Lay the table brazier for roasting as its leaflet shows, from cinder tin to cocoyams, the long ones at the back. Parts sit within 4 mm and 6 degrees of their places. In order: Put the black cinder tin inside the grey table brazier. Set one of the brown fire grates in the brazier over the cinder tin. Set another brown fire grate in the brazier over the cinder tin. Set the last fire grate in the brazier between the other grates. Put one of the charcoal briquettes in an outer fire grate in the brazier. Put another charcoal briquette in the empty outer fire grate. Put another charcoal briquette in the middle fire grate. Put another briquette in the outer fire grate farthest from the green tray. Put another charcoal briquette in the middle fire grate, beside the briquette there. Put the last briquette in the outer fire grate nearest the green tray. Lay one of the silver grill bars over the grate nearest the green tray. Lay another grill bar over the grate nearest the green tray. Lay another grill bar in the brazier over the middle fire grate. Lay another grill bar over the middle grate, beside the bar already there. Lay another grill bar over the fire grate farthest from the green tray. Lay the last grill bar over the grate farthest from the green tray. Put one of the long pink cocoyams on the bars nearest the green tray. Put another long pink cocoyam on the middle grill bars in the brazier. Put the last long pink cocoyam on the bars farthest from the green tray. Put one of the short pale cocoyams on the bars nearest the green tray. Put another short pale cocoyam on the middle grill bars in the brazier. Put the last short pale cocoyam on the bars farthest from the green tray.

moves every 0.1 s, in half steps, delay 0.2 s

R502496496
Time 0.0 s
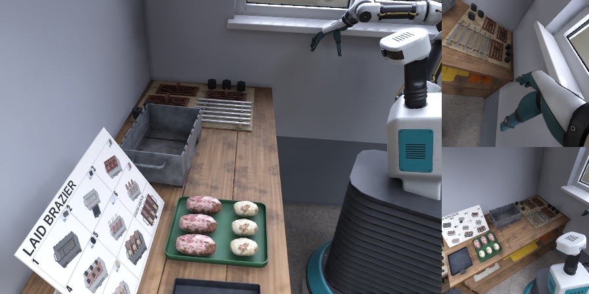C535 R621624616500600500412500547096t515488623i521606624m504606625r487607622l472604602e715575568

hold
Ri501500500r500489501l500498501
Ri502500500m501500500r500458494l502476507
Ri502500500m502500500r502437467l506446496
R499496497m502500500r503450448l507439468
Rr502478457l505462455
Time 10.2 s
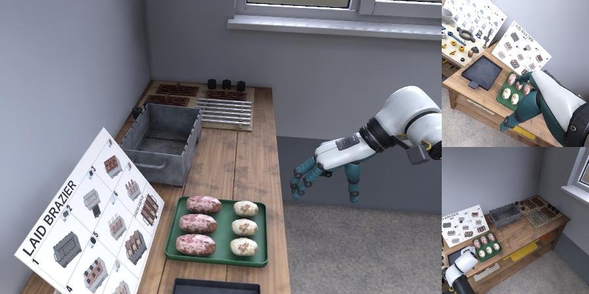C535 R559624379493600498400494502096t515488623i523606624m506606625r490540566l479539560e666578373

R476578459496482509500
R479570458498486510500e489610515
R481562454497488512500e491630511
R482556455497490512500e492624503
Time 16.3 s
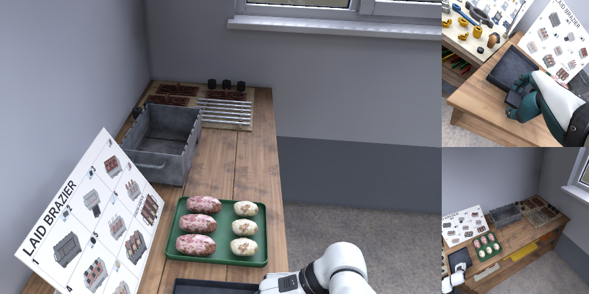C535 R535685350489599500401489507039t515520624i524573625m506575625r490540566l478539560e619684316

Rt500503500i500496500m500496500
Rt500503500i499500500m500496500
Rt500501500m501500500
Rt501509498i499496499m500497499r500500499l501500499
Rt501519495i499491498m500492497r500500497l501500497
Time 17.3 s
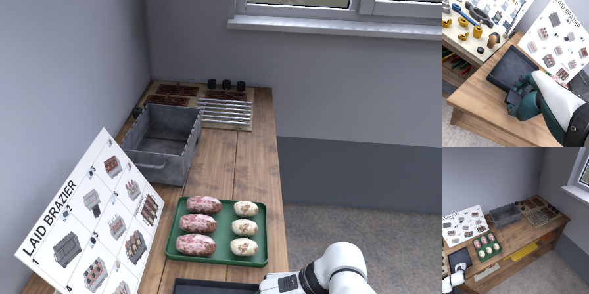C535 R535685350489599500401489507031t515525624i523570625m506571625r490540563l479539556e619684316

R502424505m499488496l500500498
R508414532
R517414562500502504500m499487495r500501497l500501498
R525424589
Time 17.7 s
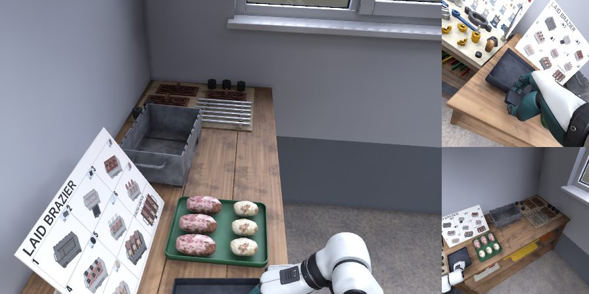C535 R535674351490599500401490507031t515525624i523571626m507571626r490540560l479539554e614681323

R527434599499502506500
R529448609500502504500
R528460612501504507500r500501499l500501499
R527478619501504507500
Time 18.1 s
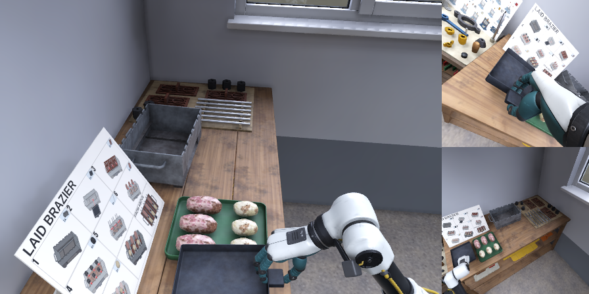C535 R540661371488599501401488508031t515525624i523571626m506571626r490541557l479540552e628667354

R528492621500504509500
R527506623501504507500r499502499
R525512622503506508500
R522514610503506508500
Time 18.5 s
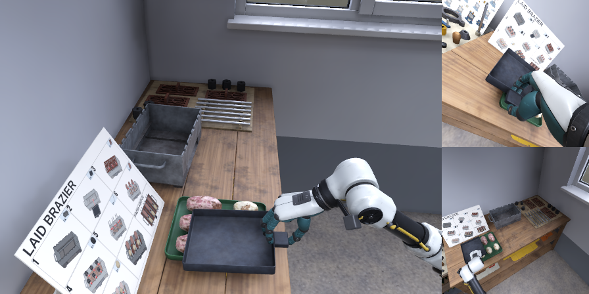C535 R545659391486599501402486510031t515525624i523571626m506571626r490542556l478541551e646649371

R520510594503506508500
R514504558
R507498525
hold
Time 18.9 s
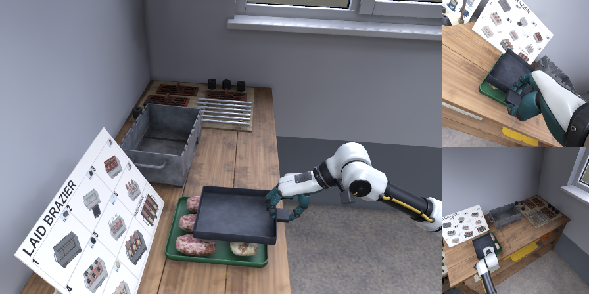C535 R549662413482598502403482514031t515525624i523571626m506571626r490543556l478541551e650642374

R500492496501500503500
hold
R501494498500500504500
hold
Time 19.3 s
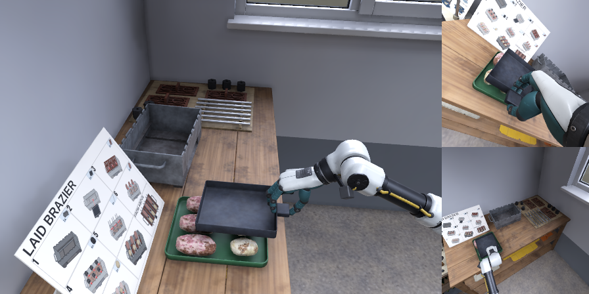C535 R550662413482598503403482514031t515525624i523571626m506571626r490543556l478541551e650642374

hold
hold
hold
hold
R498494495
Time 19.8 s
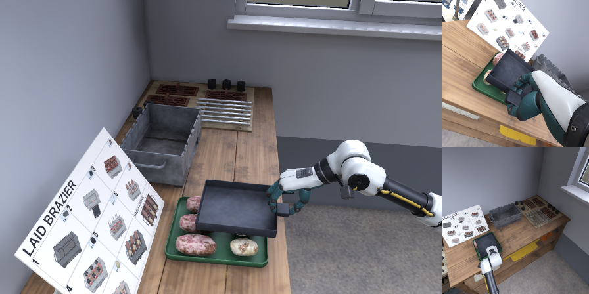C535 R550662414481598502403481514031t515525624i523571626m506571626r490543556l478541551e650641374

Rt503521494m499487494
hold
hold
hold
B502495500
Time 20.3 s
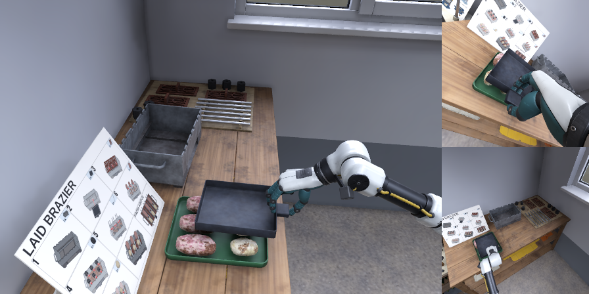C535 R549662413481598502403481514031t516525624i523571625m506570625r490543556l478541551e650642374

B507486500
B513475500
B518465500
B522457500
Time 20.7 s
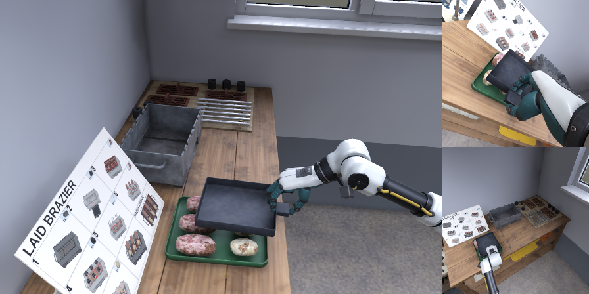C535 R549662418481598503403481513031t516525624i523571625m506570625r490543556l478541551e649642379

B527449500
B529444500
B531440499
B531438499
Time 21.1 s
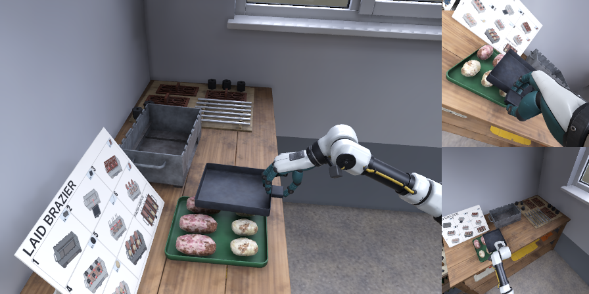C535 R548662438481598502403481514031t516525624i523571625m506570625r490543556l478541551e648642402

B531439500
B530443500
Rt500521494m500488495 B528446500
B524453500
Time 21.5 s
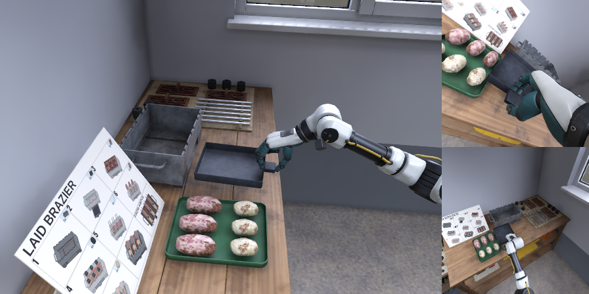C535 R546662470481598502403481514031t516525624i523571625m506570625r490543556l478541551e646642430

B520461500
B515471500
B510481500
B505491500
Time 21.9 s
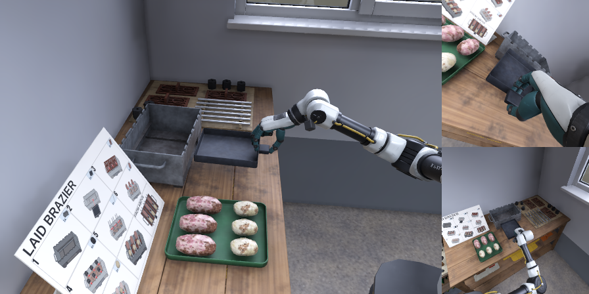C535 R544663488481598502403481514031t515525624i523571625m506571625r490543556l478541551e645641449

hold
hold
hold
hold
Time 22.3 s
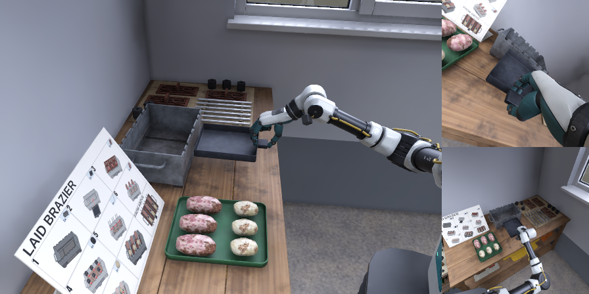C535 R544662491481598503403481514031t515525624i523571625m506571625r490543556l478541551e645642452

hold
hold
hold
hold
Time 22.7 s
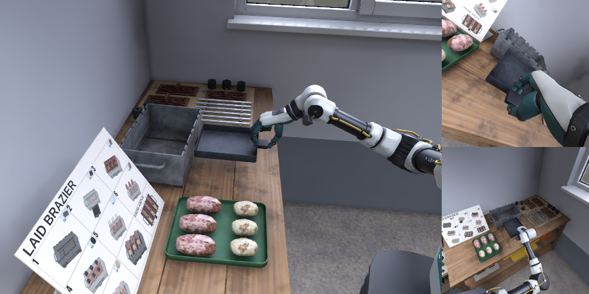C535 R544663491481598502403481514031t515525624i523571625m506571625r490543556l478541551e644642452

hold
hold
R501528498
R501562498
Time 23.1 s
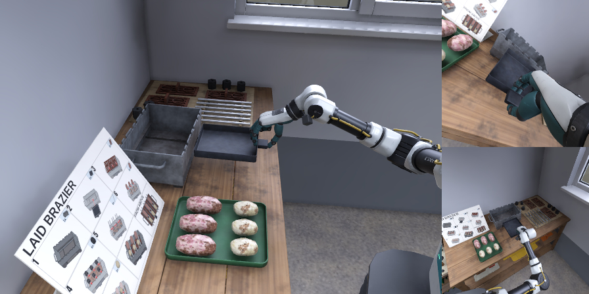C535 R544662491481598502403481514031t515525624i523571625m506571625r490543556l478541551e645642452

R502584496
R499574497
R499544497
hold
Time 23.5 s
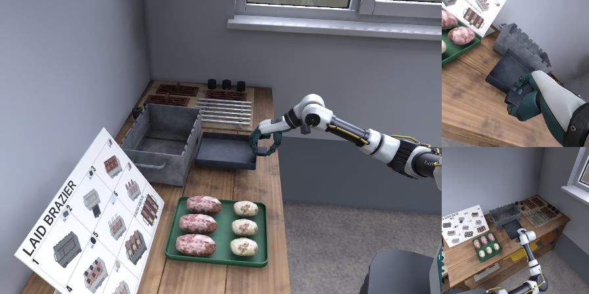C535 R544676491481598502403481514031t515525624i523571625m506571625r490543556l478541551e644648448

R502498496
hold
hold
hold
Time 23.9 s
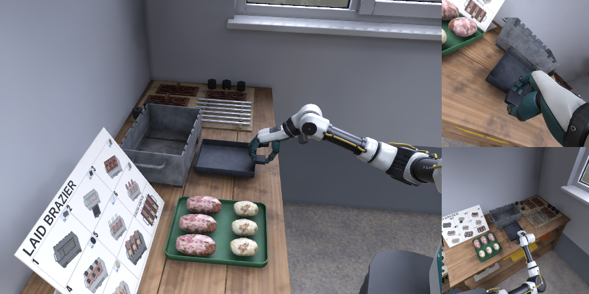C535 R544679491481598502403481514031t515525624i523571625m506571625r490543556l478541551e644650447

hold
hold
R489492500500502504500
R478492501501502507500
R471494502
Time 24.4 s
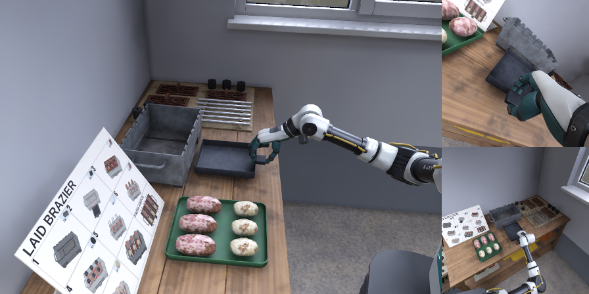C535 R544679491481598502403481514031t515525624i523571625m506571625r490543556l478541551e644650447

R471496501
R473494501t503521495i499487497m500487495
R473494501
R475494502
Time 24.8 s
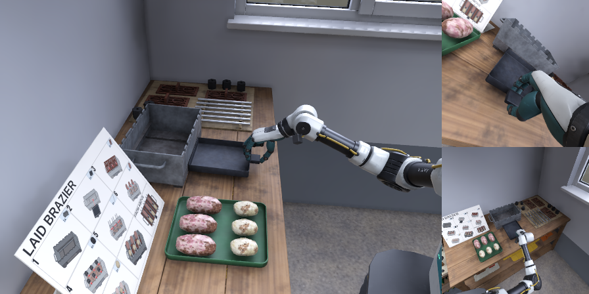C535 R537679493479598503403479515031t515524624i523570626m506571625r490543556l478541551e636655445

R477494499
R486492498
R493494497
hold
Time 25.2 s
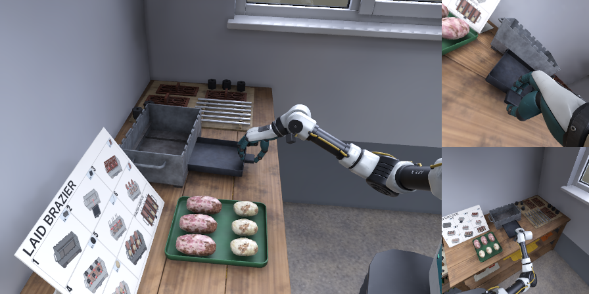C535 R533679493479598503403479515031t516524624i524570626m507571625r490543556l478541551e629657443

hold
hold
hold
hold
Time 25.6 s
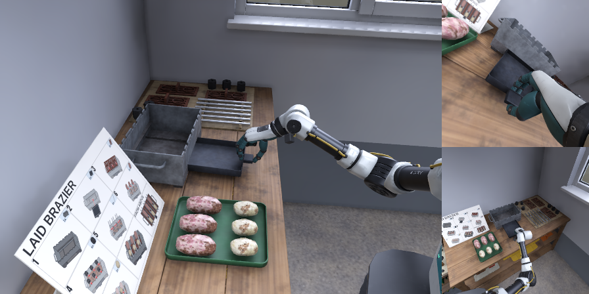C535 R533679493479598503403479515031t516524624i524570626m507571625r490543556l478541551e628657443

R501492498
R503492499
hold
hold
hold
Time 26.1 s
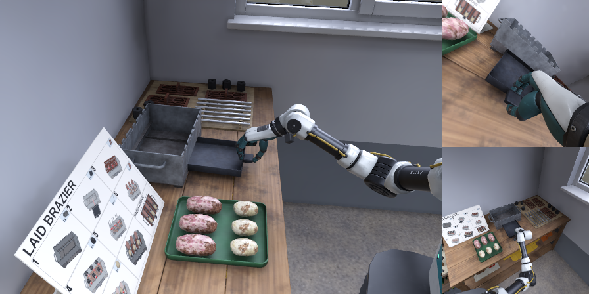C535 R533679493479598503403479515031t516524624i524570626m507571625r490543556l478541551e629657443

R492494499
R481494498
R474494500
R471494501
R462496503
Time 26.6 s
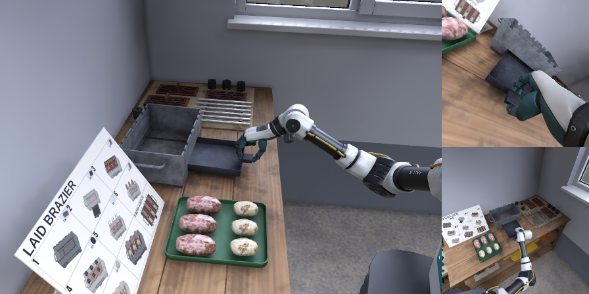C535 R531679493479598503403479515031t516524624i524570626m507571625r490543556l478541551e624657442

R446496505
R431494507
R425494507
R423494506
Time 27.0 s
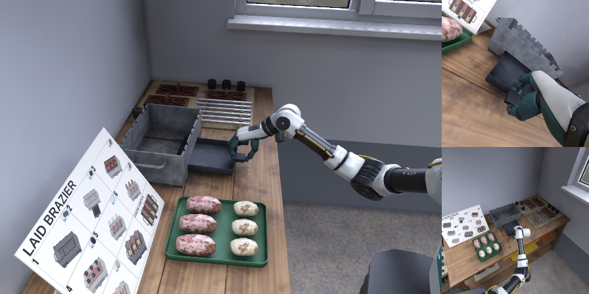C535 R523679495479598503403479515031t516524624i524570626m507571625r490543556l478541551e611657439

R424494509
R431494507
R439494506
R448494504501500503500
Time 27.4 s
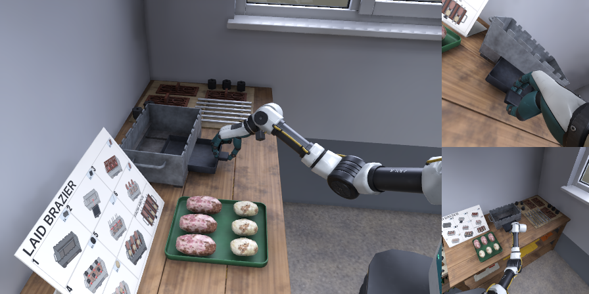C535 R508679497479598502403479515031t516524624i524570626m507570625r490543556l478541551e593650436

R460494502
R478494499
hold
hold
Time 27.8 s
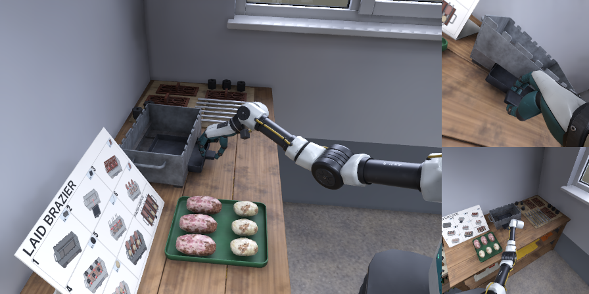C535 R498680498479598502403479514031t516524624i524570626m507570625r490543556l478541551e583640435

hold
R502494496
R502496496500500500500t501516496i499490497m499490496
Rt500506499i500497499m500497499
